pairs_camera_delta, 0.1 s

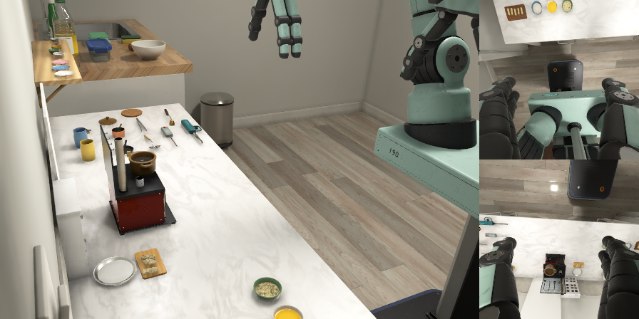R 72 -278 994, -4 89 45, 41 43 -81, 152, tips 0 -92 177, 15 90 178, -15 90 178. L 347 -125 708, -4 89 45, -41 -43 81, 152, tips 0 92 177, 15 -91 178, -15 -91 178. Camera 613, 4 -89 -45

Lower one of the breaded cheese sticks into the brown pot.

R: position x=-3 y=+4 z=-2 rotation rx=+0.0 ry=+0.4 rz=+0.2 thumb thumb_x=+0 thumb_y=+2 thumb_z=+0 index index_x=+0 index_y=-1 index_z=+0 middle middle_x=+0 middle_y=-1 middle_z=+0
